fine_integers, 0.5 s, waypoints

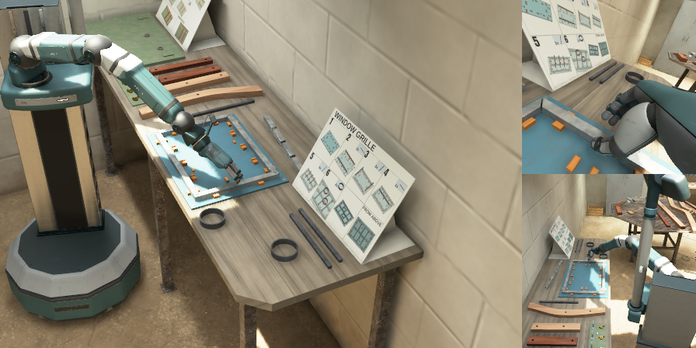R 526 658 54, -11 47 -88, 92 38 9, 31, tips 15 24 124, 21 69 125, 4 71 126. Base. Camera 2351 453 1431, -79 13 -60, 16 99 0
52644,65755,5435,-14943,-22935,-4906,3115,1542,2382,12445,2136,6928,12537,424,7066,12552,0,0,0

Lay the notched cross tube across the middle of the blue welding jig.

45636,64318,8173,-10442,-28846,-1639,3150,1609,2397,12449,2136,6918,12534,423,6998,12549,0,0,1
